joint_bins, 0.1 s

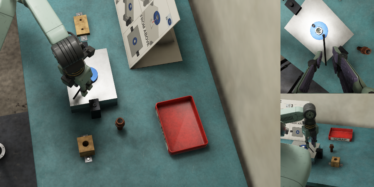R joints -60 117 60 122 58 101 -114, 566 -54 128, 9 8 -99, 68 -73 0, 28. Torso joints 521. Base. Camera 552 -738 1443, 13 42 -90, 98 -21 4

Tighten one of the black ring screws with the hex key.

127 128 127 130 128 128 127 59 128 128 128 128
